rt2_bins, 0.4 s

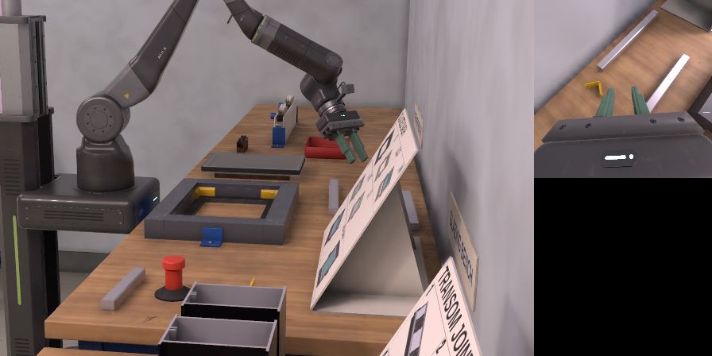R 697 9 92, 48 -47 -74, -69 -72 1, 30. Base. Camera 731 -1943 495, -13 96 -23, 99 13 1

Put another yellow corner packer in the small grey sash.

0 169 147 117 128 129 153 185 128 128 128
